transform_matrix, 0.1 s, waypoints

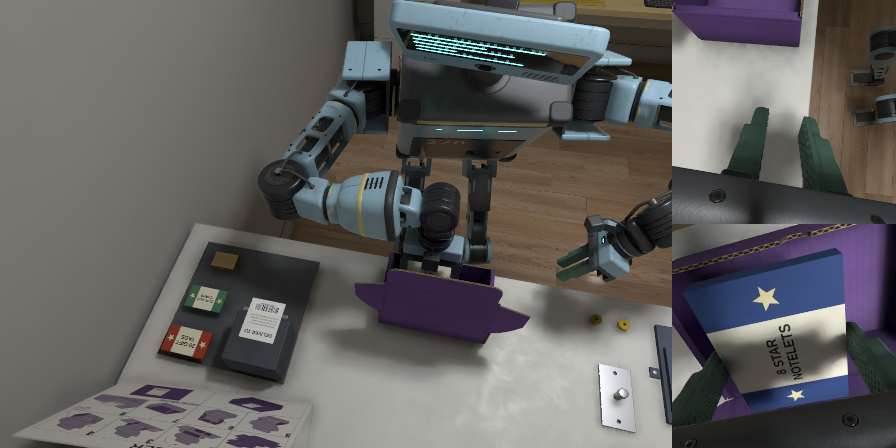R 472 -92 927, 17 -2 -98, 15 99 1, 92. L 444 183 949, 2 -54 -84, -96 23 -17, 26. Base. Camera 924 -173 1812, -54 -12 -83, -11 99 -7
right matrix: -0.974 0.147 0.173 0.472 0.146 0.989 -0.020 -0.092 -0.174 0.006 -0.985 0.927; gripper: 0.092
left matrix: -0.281 -0.959 0.023 0.444 -0.814 0.225 -0.536 0.183 0.509 -0.169 -0.844 0.949; gripper: 0.026
base: 0.000 0.000 0.000

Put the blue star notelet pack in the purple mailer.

right matrix: -0.969 0.170 0.178 0.479 0.166 0.985 -0.034 -0.074 -0.181 -0.004 -0.983 0.871; gripper: 0.089
left matrix: -0.284 -0.959 0.024 0.444 -0.815 0.228 -0.533 0.183 0.506 -0.171 -0.845 0.949
